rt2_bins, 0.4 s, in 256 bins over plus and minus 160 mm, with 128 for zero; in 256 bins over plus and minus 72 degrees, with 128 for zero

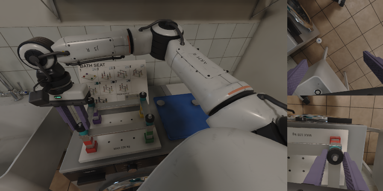R 477 -88 185, 0 0 -100, 66 75 0, 36. L 400 240 286, 0 0 -100, -48 88 0, 128. Base. Head -46 37. Camera 131 -62 521, 56 -57 -60, -72 -70 0

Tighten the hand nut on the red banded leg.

0 128 128 128 128 129 43 196 128 128 128 128 128 128 0 128 128 128 128 128
